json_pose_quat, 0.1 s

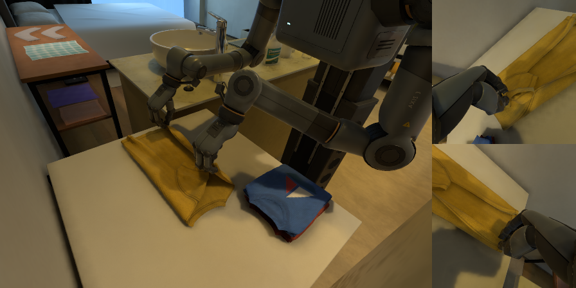R 463 -220 820, -11 -2 -99, 97 20 -11, 0, tips 18 43 122, 24 58 125, 6 57 125, -13 51 121. L 418 54 857, -12 -2 -99, -97 -22 12, 0, tips 17 -45 120, 25 -58 124, 6 -58 124, -13 -53 121. Base. Camera 615 430 1274, -38 -67 -64, -89 45 6
{"right": {"position": [0.463, -0.220, 0.820], "rotation": [0.036, -0.630, -0.774, 0.044], "gripper": 0.000, "thumb": [0.018, 0.043, 0.122], "index": [0.024, 0.058, 0.125], "middle": [0.006, 0.057, 0.125], "ring": [-0.013, 0.051, 0.121]}, "left": {"position": [0.418, 0.054, 0.857], "rotation": [0.046, 0.781, -0.622, -0.043], "gripper": 0.000, "thumb": [0.017, -0.045, 0.120], "index": [0.025, -0.058, 0.124], "middle": [0.006, -0.058, 0.124], "ring": [-0.013, -0.053, 0.121]}, "base": [0.000, 0.000, 0.000]}

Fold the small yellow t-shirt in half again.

{"right": {"position": [0.466, -0.220, 0.817], "rotation": [0.039, -0.630, -0.774, 0.050], "thumb": [0.021, 0.064, 0.112], "index": [0.023, 0.041, 0.118], "middle": [0.006, 0.049, 0.121]}, "left": {"position": [0.427, 0.058, 0.847], "rotation": [0.051, 0.780, -0.621, -0.046], "thumb": [0.020, -0.063, 0.112], "index": [0.024, -0.043, 0.118], "middle": [0.006, -0.050, 0.121]}}
